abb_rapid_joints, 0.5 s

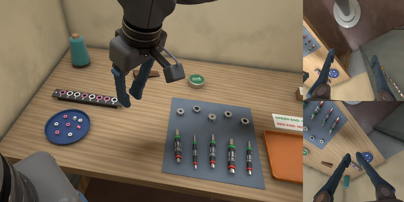R joints 103 36 -96 100 -121 102 -145, 567 -144 217, 18 0 -98, 4 100 1, 18. L joints 101 42 -77 123 -117 128 -149, 390 143 290, 0 0 -100, 13 99 0, 124. Camera 306 113 576, 43 -55 -72, -76 -64 4
T_ROB_R: MoveAbsJ [102.6,35.9,-96.5,100.5,-120.7,101.7,-145.0], vmax, fine, tool0;
T_ROB_R: g_MoveTo 18.0;
T_ROB_L: MoveAbsJ [101.0,41.5,-77.1,122.7,-117.4,127.9,-149.0], vmax, fine, tool0;
T_ROB_L: g_MoveTo 124.0;

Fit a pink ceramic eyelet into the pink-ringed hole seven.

T_ROB_R: MoveAbsJ [94.2,23.1,-97.8,77.1,-124.3,88.8,-150.9], vmax, fine, tool0;
T_ROB_L: MoveAbsJ [101.0,41.6,-77.0,122.7,-117.4,127.9,-149.0], vmax, fine, tool0;
